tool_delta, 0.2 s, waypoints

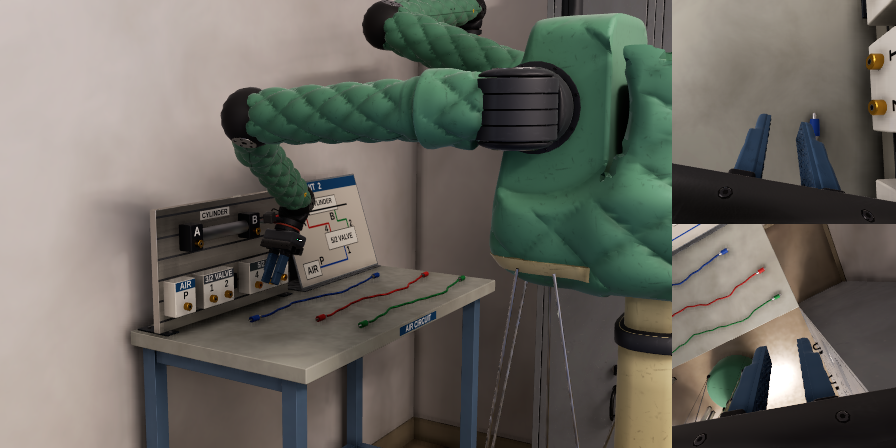R 384 -13 2556, -1 100 10, 72 -6 69, 26. L -160 464 2068, -30 89 -34, -69 4 72, 26. Base. Camera 1381, 0 16 99, 100 0 0

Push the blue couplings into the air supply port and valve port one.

R508497504498501503500 L468532521503503488500 B500500500
